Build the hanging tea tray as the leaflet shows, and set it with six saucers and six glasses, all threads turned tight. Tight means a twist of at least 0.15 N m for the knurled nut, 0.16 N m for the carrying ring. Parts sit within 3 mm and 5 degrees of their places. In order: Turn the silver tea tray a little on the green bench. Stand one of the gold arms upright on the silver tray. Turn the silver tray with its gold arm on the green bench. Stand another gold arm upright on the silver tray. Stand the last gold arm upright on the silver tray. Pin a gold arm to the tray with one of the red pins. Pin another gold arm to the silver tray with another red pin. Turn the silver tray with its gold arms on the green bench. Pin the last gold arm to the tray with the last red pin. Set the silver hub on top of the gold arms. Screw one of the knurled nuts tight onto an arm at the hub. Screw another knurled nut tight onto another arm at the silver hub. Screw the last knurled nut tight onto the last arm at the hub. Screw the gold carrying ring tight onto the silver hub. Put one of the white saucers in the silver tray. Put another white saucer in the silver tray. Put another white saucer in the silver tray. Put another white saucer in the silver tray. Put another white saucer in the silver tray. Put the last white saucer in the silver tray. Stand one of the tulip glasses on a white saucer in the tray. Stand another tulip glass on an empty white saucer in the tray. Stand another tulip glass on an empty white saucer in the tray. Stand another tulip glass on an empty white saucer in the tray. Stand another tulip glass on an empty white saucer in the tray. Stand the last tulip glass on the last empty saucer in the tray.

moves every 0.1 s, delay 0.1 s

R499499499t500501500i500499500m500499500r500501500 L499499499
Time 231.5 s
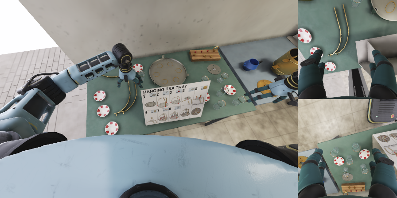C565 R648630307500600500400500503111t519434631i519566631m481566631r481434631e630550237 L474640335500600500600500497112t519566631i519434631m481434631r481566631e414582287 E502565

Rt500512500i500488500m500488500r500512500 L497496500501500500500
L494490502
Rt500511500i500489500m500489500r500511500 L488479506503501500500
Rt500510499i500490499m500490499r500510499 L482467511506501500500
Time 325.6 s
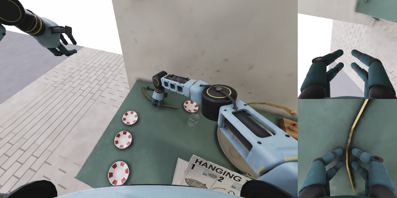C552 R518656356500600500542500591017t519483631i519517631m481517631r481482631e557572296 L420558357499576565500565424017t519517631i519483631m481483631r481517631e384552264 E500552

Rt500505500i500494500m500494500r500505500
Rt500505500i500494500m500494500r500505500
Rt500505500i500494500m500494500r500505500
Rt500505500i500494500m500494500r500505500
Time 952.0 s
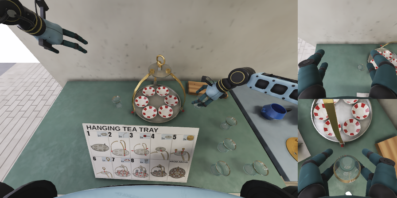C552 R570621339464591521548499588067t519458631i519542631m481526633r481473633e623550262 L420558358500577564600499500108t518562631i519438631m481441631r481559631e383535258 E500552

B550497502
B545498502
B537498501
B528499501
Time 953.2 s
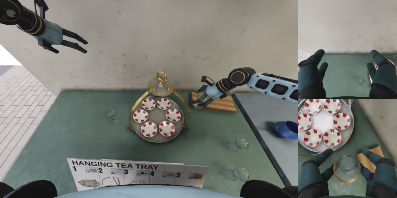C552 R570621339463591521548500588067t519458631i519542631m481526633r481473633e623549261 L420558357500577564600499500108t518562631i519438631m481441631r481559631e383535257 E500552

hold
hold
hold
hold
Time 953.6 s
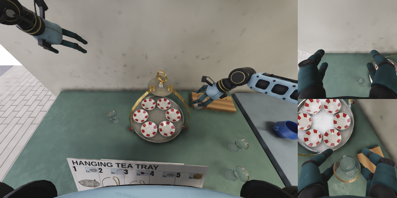C552 R570621339464591521548499588067t519458631i519542631m481526633r481473633e623550262 L420558357500577564600499500108t518562631i519438631m481441631r481559631e383535257 E500552

R495500504500496498500
R490500510500492496500
R480502521500483494500
R470504531500476493500
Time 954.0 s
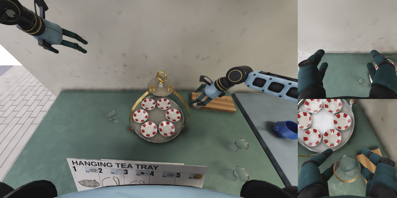C552 R568621341465592519543498590067t519458631i519542631m481526633r481473633e622549264 L420558357500577564600499500108t518562631i519438631m481441631r481559631e383535258 E500552

R460505540499468495500
R453506545499463497500
R451507542499464502500
R452508535499468505500
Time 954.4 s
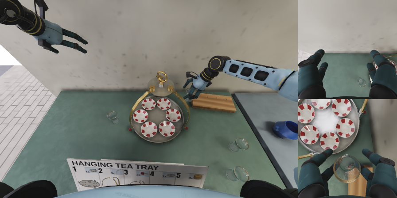C552 R558623352466594507515498599067t519458631i519542631m481526633r481473633e609550281 L420558357500577564600499500108t518562631i519438631m481441631r481559631e383535257 E500552

R456509522498476507500
R460510511499483506500
R464512500e469511514
R466513493500496502500e481507507
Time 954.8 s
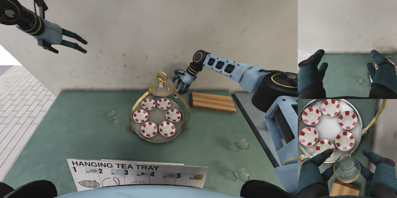C552 R542627360460591492482501598067t519458631i519542631m481526633r481473633e590557293 L420558357500577564600499500108t518562631i519438631m481441631r481559631e383535257 E500552

R467513488e489503503
R467512486
R470511487
R474510488
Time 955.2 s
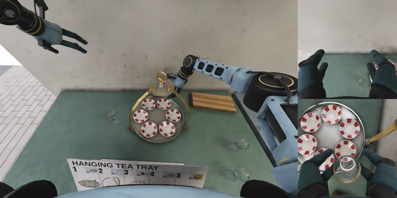C552 R532631358459591491480501598067t519458631i519542631m481526633r481473633e585559295 L420558357500577564600499500108t518562631i519438631m481441631r481559631e383535257 E500552

R480508491
R486506493
R492503495
hold
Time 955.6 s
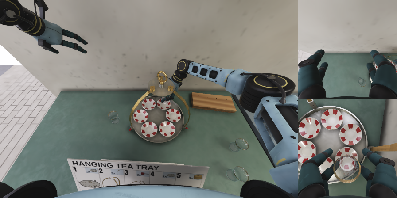C552 R524634355459591491480501598067t519458631i519542631m481526633r481473633e583560296 L420558357500577564600499500108t518562631i519438631m481441631r481559631e383535257 E500552

hold
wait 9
R502499499
hold
hold
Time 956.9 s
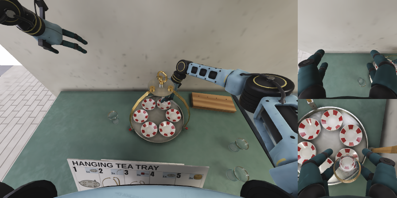C552 R524634354459591491480501598067t519458631i519542631m481526633r481473633e583561296 L420558357500577564600499500108t518562631i519438631m481441631r481559631e383535257 E500552

hold
hold
R500502498
R500505498501500500500
R500510498501500499500
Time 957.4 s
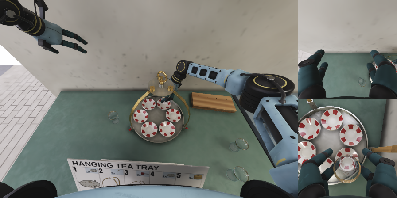C552 R524635354459591491480501598067t519458631i519542631m481526633r481473633e583561296 L420558357500577564600499500108t518562631i519438631m481441631r481559631e383535257 E500552

R500513498
R500514498
R500512498501500499500
hold
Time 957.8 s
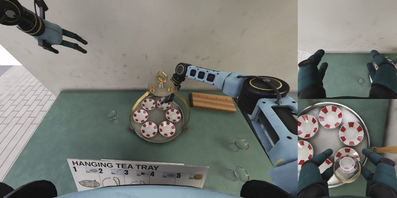C552 R524639354460591492480500598067t519458631i519542631m481526633r481473633e582563296 L420558357500577564600499500108t518562631i519438631m481441631r481559631e383535257 E500552

hold
hold
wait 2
R501501499
R501502499
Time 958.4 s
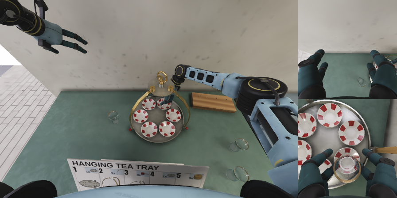C552 R524640354460591492480500598067t519458631i519542631m481526633r481473633e582564296 L420558357500577564600499500108t518562631i519438631m481441631r481559631e383535257 E500552

R500503498500500499500
R500503498
hold
R501501499
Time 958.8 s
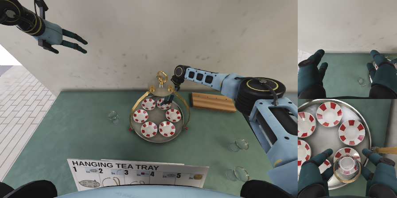C552 R524641354461592492480500598067t519458631i519542631m481526633r481473633e581564296 L420558357500577564600499500108t518562631i519438631m481441631r481559631e383535257 E500552

R501500499
hold
hold
Rm500514500r500486500
Rm500516501r500484501
